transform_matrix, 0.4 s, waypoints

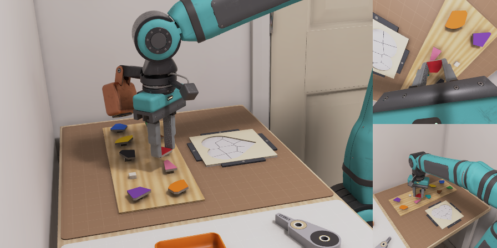R 450 -167 53, 1 0 -100, 92 40 0, 35. Camera 895 640 457, -49 -79 -36, -84 54 -5
matrix: -0.402 0.916 0.005 0.450 0.916 0.402 -0.001 -0.167 -0.003 0.004 -1.000 0.053; gripper: 0.035

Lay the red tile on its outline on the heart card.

matrix: 0.040 0.999 0.001 0.334 0.999 -0.040 -0.004 -0.165 -0.004 0.001 -1.000 0.027; gripper: 0.033
